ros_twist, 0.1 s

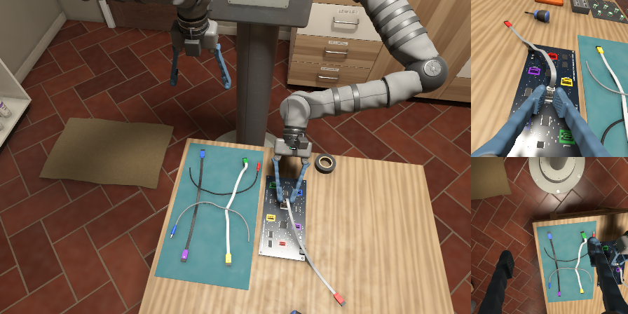R 399 -115 259, 0 0 -100, -6 100 0, 124. L 584 145 32, 81 0 -59, -1 -100 -1, 12. Camera 996 58 843, -54 -7 -84, -14 99 0

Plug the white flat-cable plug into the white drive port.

right_twist: {linear: {x: 0.000, y: 0.000, z: 0.000}, angular: {x: 0.00, y: 0.00, z: 0.00}}
right_gripper: {position: 0.124}
left_twist: {linear: {x: -0.006, y: -0.003, z: -0.009}, angular: {x: 0.00, y: 0.00, z: 0.00}}
left_gripper: {position: 0.000}
